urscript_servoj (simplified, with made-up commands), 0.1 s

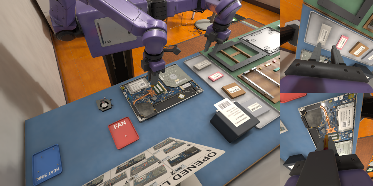R joints 148 -14 42 85 8 -74 152, 446 73 933, 0 0 -100, -99 -11 0, 16. L joints 106 101 90 124 -34 -133 5, 350 429 922, 0 0 -100, 93 37 0, 34. Torso joints 632. Base. Camera 846 -97 1390, -60 16 -78, 31 95 -4
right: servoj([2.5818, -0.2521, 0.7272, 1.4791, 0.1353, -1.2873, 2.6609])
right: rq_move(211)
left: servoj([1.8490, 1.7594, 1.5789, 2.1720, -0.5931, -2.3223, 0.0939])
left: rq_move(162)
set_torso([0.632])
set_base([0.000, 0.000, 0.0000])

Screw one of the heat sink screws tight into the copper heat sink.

right: servoj([2.5831, -0.2598, 0.7209, 1.4792, 0.1427, -1.2812, 2.6971])
right: rq_move(254)
left: servoj([1.8489, 1.7583, 1.5783, 2.1707, -0.5938, -2.3215, 0.0933])
set_base([0.000, 0.000, -0.0001])
